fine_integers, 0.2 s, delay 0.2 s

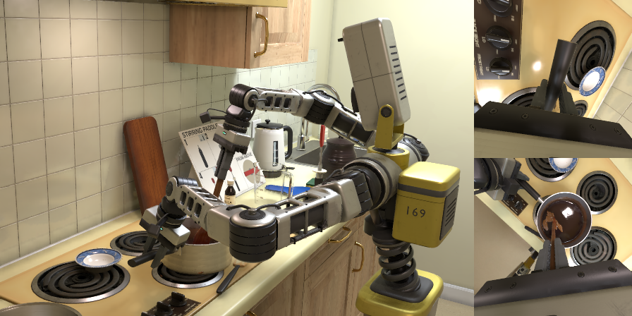R 418 184 268, 17 22 -96, 87 -50 4, 9. L 466 402 93, 41 4 -91, 91 3 42, 23. Base. Camera -375 1341 673, 52 -81 -25, -83 -55 4
41849,18354,26816,-26028,-15176,-3865,872,46586,40199,9267,19542,20410,4706,2291,0,0,0

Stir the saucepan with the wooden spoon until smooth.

41772,17320,25181,-26115,-15245,-3826,0,46678,40154,9191,19452,20455,4690,1730,-6,0,-2
